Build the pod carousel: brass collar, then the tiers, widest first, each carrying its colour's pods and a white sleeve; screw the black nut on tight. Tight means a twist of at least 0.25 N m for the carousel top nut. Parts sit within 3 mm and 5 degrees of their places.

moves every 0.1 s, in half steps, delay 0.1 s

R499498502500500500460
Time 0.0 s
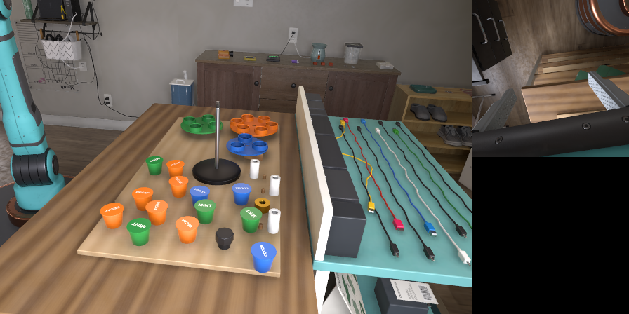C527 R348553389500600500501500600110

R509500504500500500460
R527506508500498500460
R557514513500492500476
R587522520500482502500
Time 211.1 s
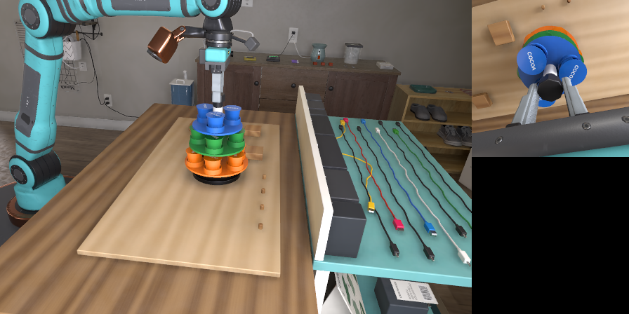C527 R489563461500600500483500401036

hold
hold
hold
R499496502500500498510
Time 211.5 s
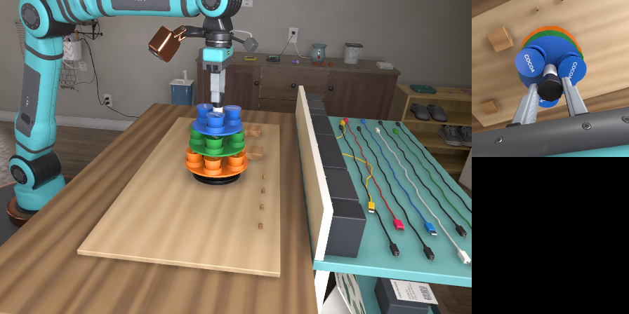C527 R489563461500600500479500402036

hold
hold
hold
R497498503500492500500
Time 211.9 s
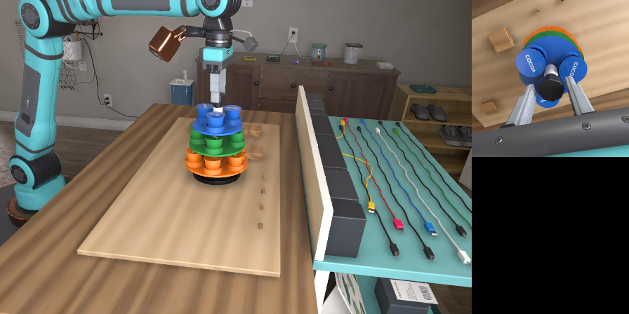C527 R489563461500600500478500402046

R497498503500456500500
R497498503500414500500
R499498502500378500500
R499498502500358500500
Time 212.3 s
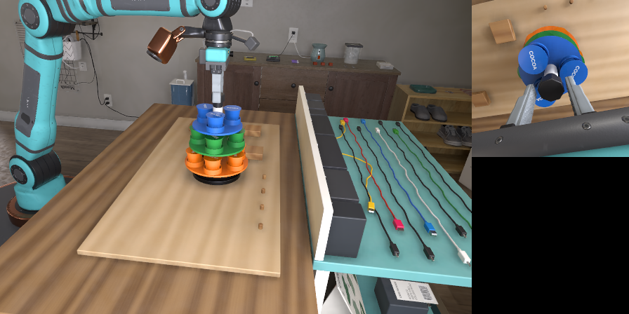C527 R489563461500600500511500401046

R499498502500352500500
R499496502498348500500
R498496500498348499500
R499496502500348498500
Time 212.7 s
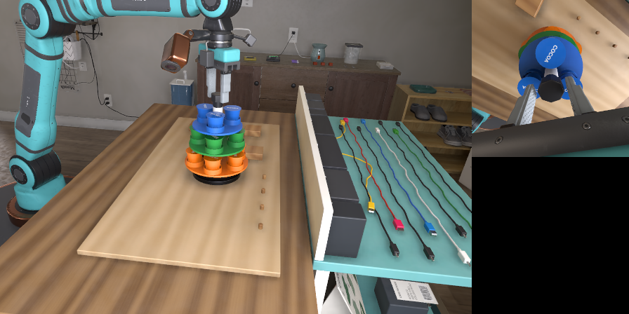C527 R489563461500600500577500436046

R497496503500348498500
R497496503500348500500
R497496503500348500500
R499496502500350500500
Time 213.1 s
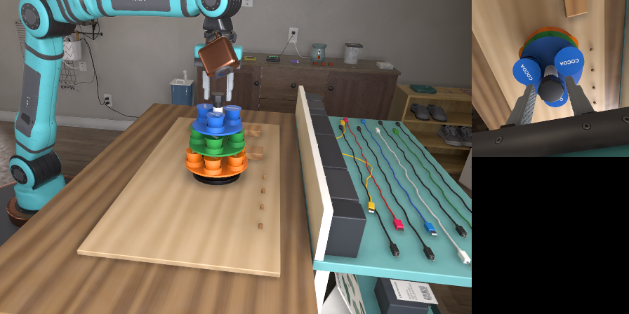C527 R489563461499600501600500510046

R498498500500350498500
R498498500500350498500
R496496501500348498500
R497496503500348500500
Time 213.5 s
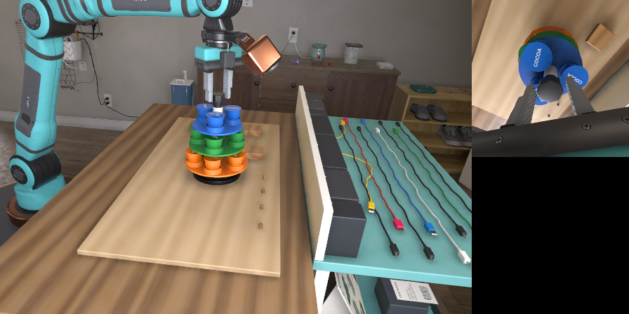C527 R489563461500600500564500577046

R499496502500348500500
R499498502500348500500
R499498502502348500500
R499498502502348500500
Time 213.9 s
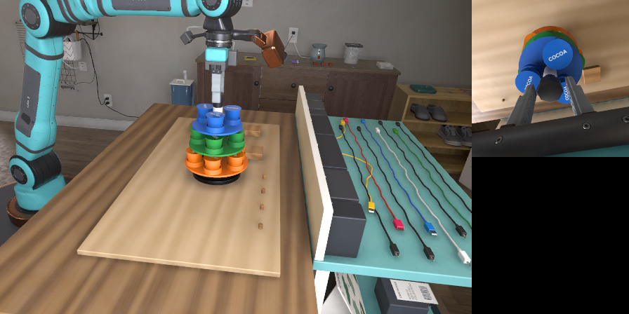C527 R489563461499600500490500599046

R499496502502350500500
R498496500500350500500
R498496500500350500500
R498498500500348500500
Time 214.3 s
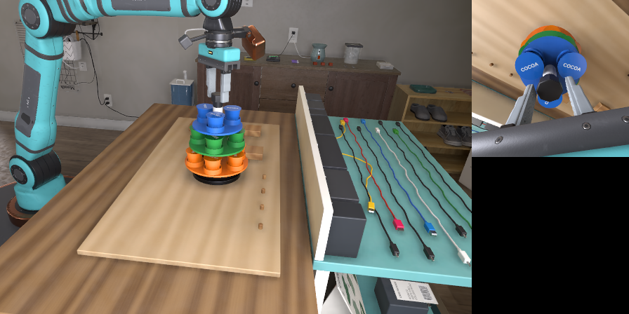C527 R489563461500600500423500564046

R499498502500348500500
R499498502500348500500
R499496502500348500500
R497496503500348502500
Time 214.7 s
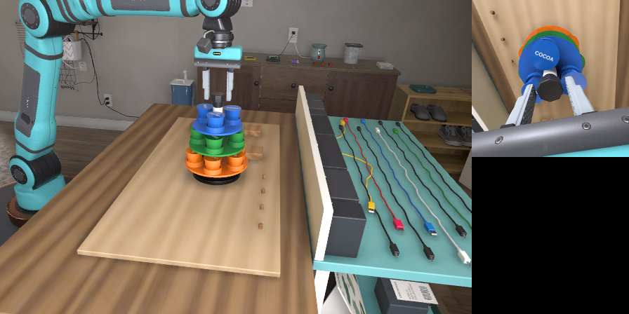C527 R489563461501600500401501490046

R499498502499348502500
R499498502498356500500
R499498502498392500500
R499496502500436500500
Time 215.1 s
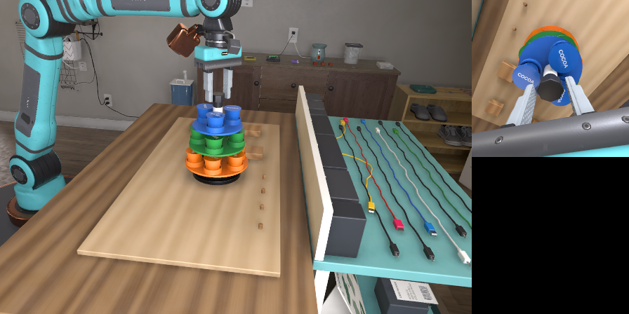C527 R489563461500600500434500425046

hold
hold
hold
hold
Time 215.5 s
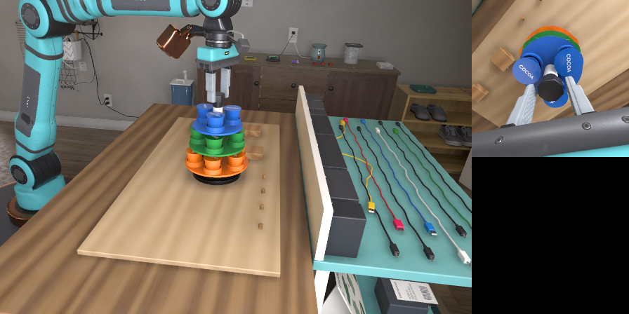C527 R489563461500600500444500417046

R497498503500500500497
hold
R497498503500500500497
hold
R498496500500500500497
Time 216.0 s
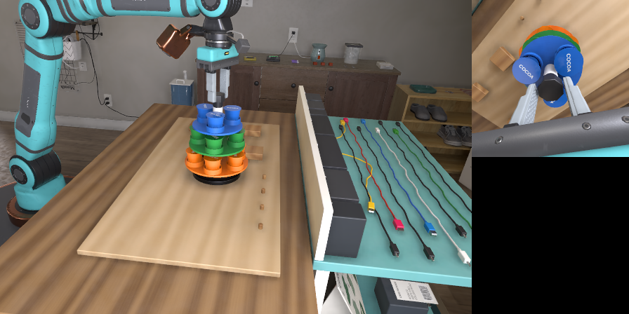C527 R489563461500600500443500417040

hold
R499496502500500500497
hold
R499496502500500500497
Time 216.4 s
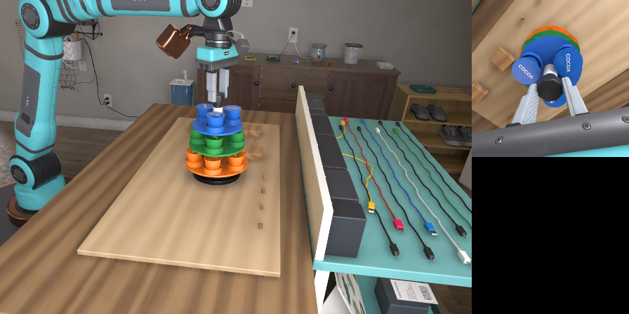C527 R489563461500600500444500417035

hold
R499496502500508500497
R499496502500544500497
R499496502498588500497
R499496502498626500497
R499496502498646500497
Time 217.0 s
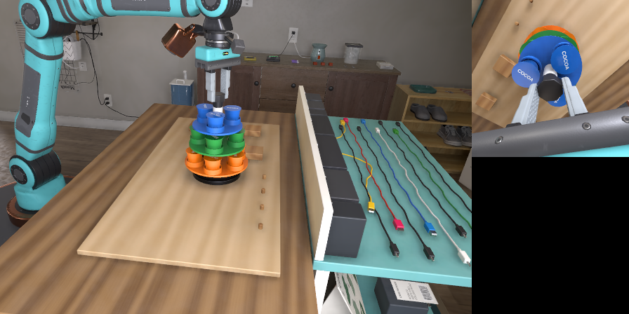C527 R489563461500600500420500440035

R499498502500652500500
R499498502500654500497
R497498503500654500497
R497498503500656500497
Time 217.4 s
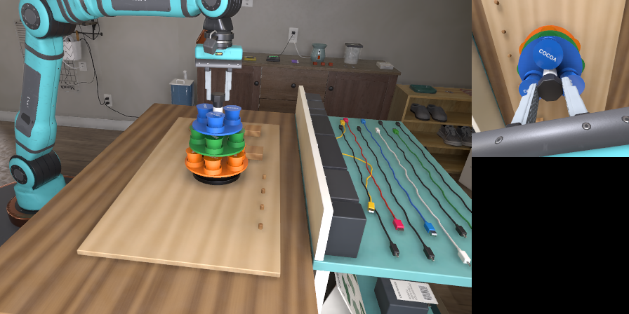C527 R489563461500600500401500515035

R497498503500656500497
R497498503500656500500
R497498503500656500500
R497498503500656500500
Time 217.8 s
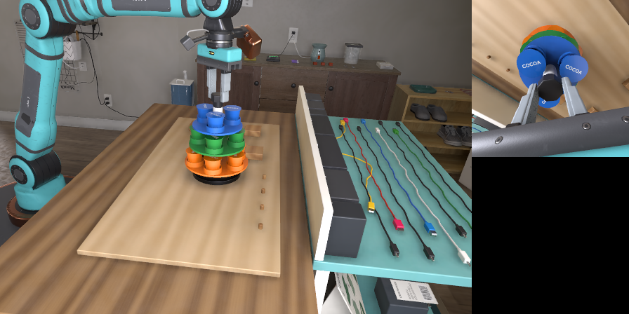C527 R489563461500600500443500582035

R497498503500656500500
R495498503500656500500
R495498503500654500500
R495498503500654500500
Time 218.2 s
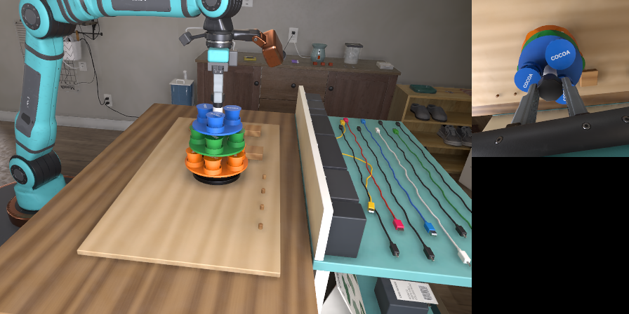C527 R489563461500600500520500598035

R495498503500654500500
R495498505500648502500
R495498505500612502500
R495496505500568502497
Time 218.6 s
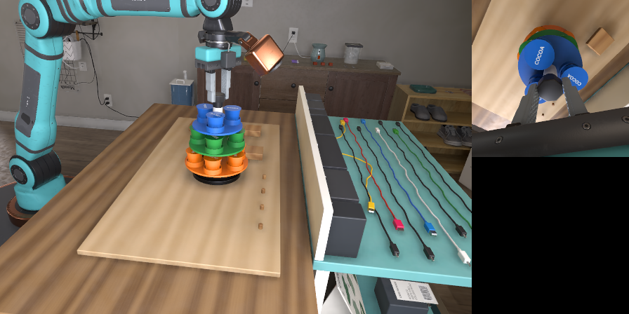C527 R489563461500600500582500557035

hold
R497496505500510500497
hold
hold
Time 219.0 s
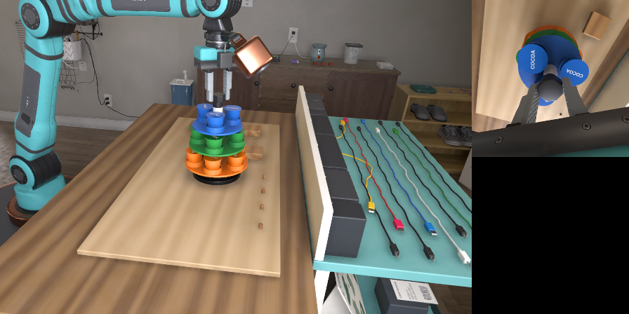C527 R489563461500600500589500546035

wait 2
R495496505502544501500
R497496505502590500500
R497498505502630500500
R497498505502640500500
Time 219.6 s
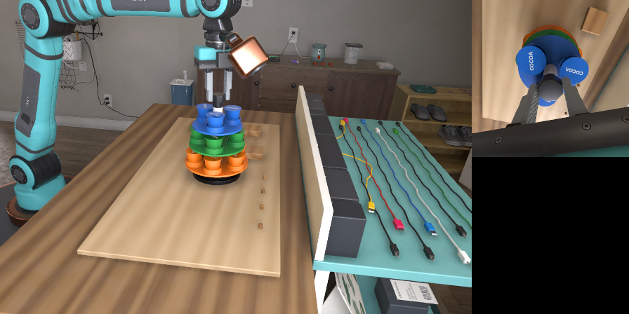C527 R489563461500600500597500523035

R497498505502610500500
hold
hold
hold
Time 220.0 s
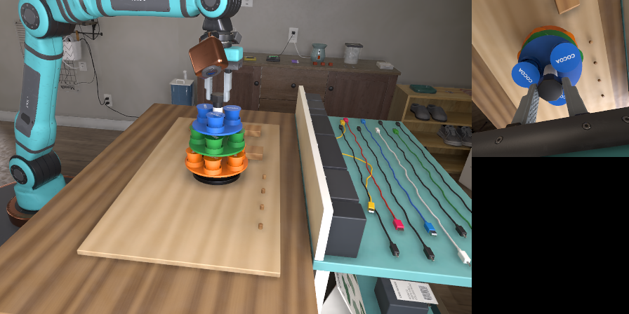C527 R489563461500600500595500469035

hold
hold
R497496505500546500500
R497498505500592500500
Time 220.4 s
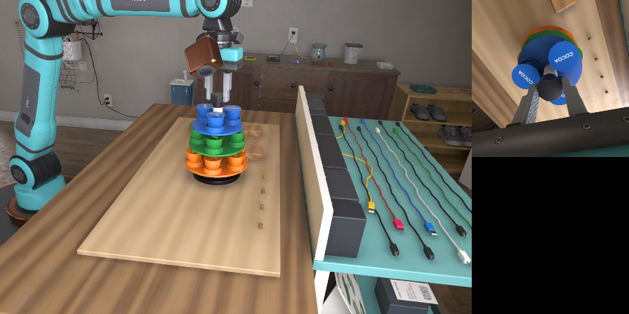C527 R489563461500600500594500466035

R497498505500632500500
R499498504502642500500
R499498504502610500500
hold
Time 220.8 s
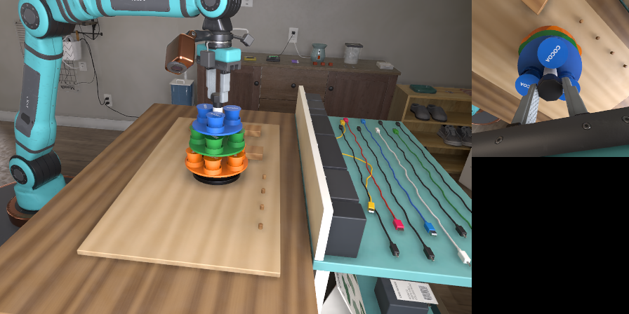C527 R489563461500600500558500419036

hold
hold
hold
hold
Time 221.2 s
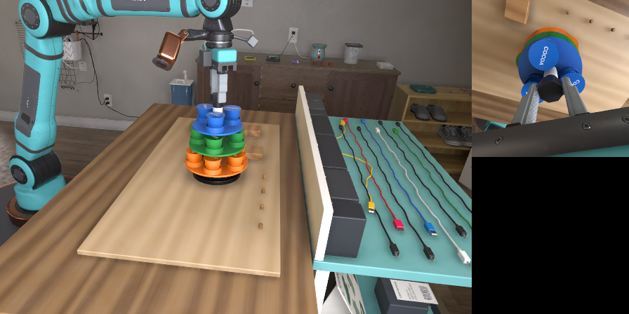C527 R490563461501600500542500409036

R495498503500504500516
hold
hold
hold
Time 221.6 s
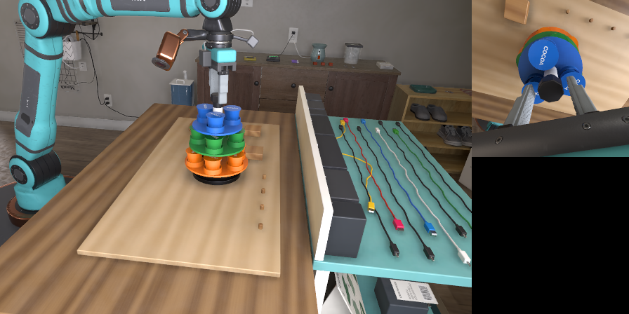C527 R489563461501600500540500408052

R499494502
R499484502
R499468502
R497444503
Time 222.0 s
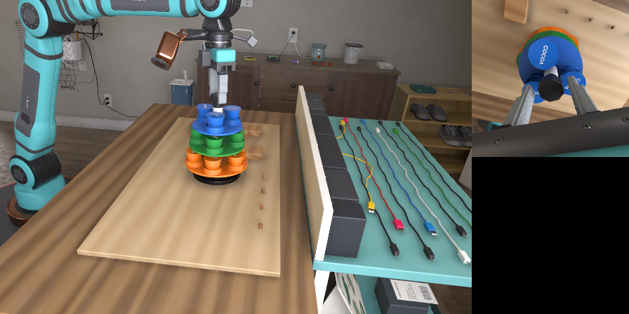C527 R489562461501600500540500408052

R491424504
R476408512
R461402518
R448406525
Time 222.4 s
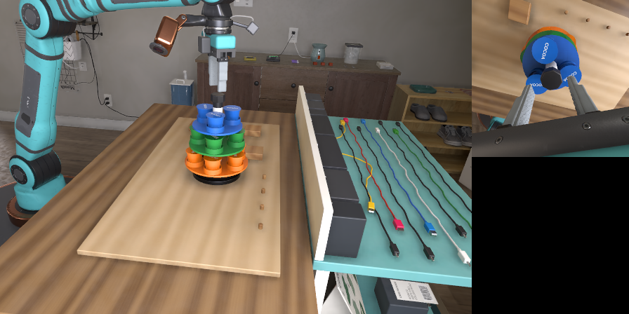C527 R488552462501600500540500408052

R441418527
R448436525
R458454520
R474472512
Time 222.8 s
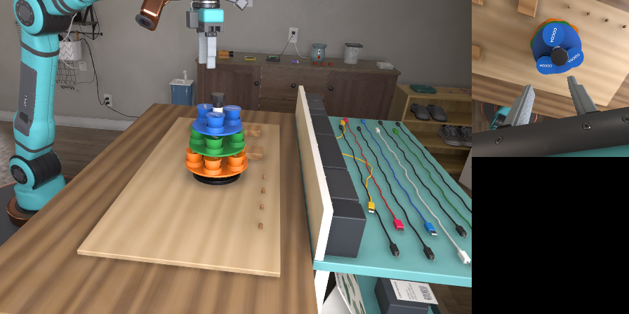C527 R480540465501600500540500408052

hold
R493492504
hold
hold
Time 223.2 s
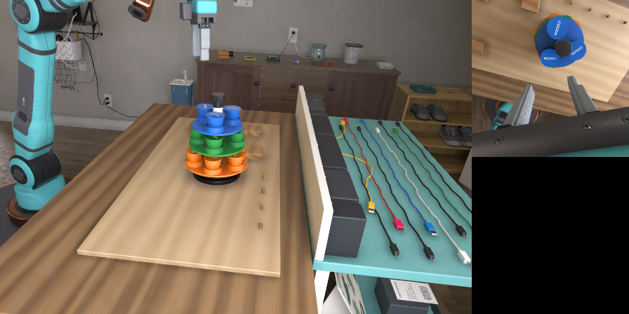C527 R478538466501600500540500408052

hold
hold
hold
hold
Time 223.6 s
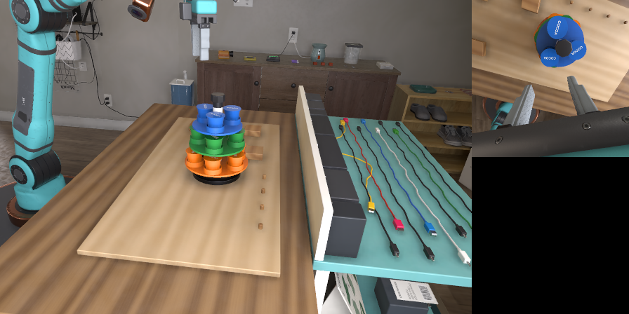C527 R478538466501600500540500408052

hold
hold
hold
hold
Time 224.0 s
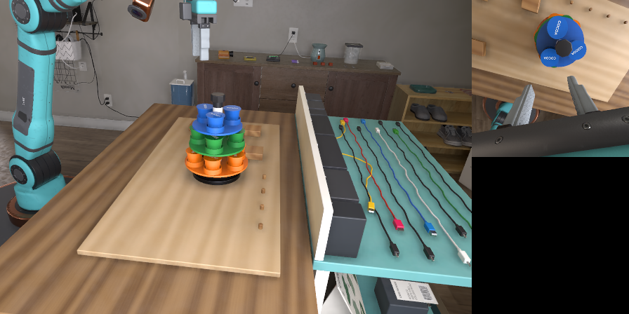C527 R478538466501600500540500408052

done
